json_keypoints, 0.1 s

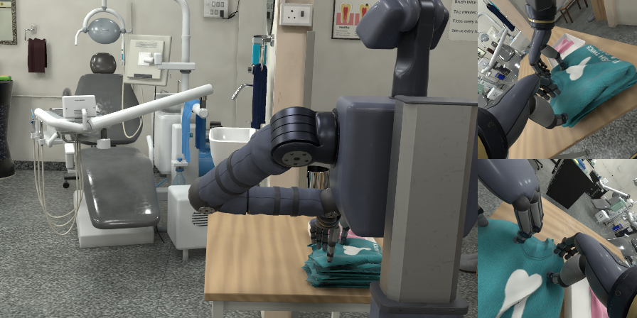R 540 45 91, 2 5 -100, 25 97 5, 44, tips 15 18 124, 22 76 126, 4 76 125, -12 77 122, -27 78 109. L 415 70 102, 14 -2 -99, -98 11 -14, 45, tips 15 -17 124, 21 -77 125, 4 -77 125, -13 -78 121, -28 -80 109. Base. Camera -1201 388 705, 98 -3 -21, -3 -100 3
{"right": {"points": [537.8, 39.1, 210.6, 531.9, 14.2, 89.2, 547.8, 75.6, 92.4], "thumb": [15.4, 17.6, 124.4], "index": [21.5, 76.1, 125.5], "middle": [4.2, 76.2, 125.5], "ring": [-12.4, 76.7, 121.8], "little": [-27.4, 78.5, 109.5]}, "left": {"points": [398.9, 72.7, 220.4, 383.3, 73.7, 97.0, 447.5, 66.5, 106.1], "thumb": [14.9, -16.8, 124.1], "index": [21.1, -77.0, 125.3], "middle": [4.1, -77.1, 125.5], "ring": [-12.5, -77.5, 121.4], "little": [-27.8, -79.6, 108.8]}, "base": [0.0, 0.0, 0.000]}

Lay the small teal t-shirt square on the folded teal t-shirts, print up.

{"right": {"points": [537.5, 39.0, 207.8, 531.5, 13.7, 86.3, 547.5, 76.0, 89.6], "thumb": [14.9, 17.4, 124.8], "index": [21.7, 76.2, 125.5], "middle": [4.2, 76.3, 125.5], "ring": [-12.4, 76.2, 121.7], "little": [-27.3, 78.6, 109.5]}, "left": {"points": [398.3, 71.9, 207.4, 382.6, 72.7, 84.0, 447.0, 65.5, 93.1], "thumb": [15.0, -16.7, 124.1], "middle": [4.2, -77.6, 125.4], "ring": [-12.5, -78.2, 121.3], "little": [-26.9, -79.4, 108.8]}}
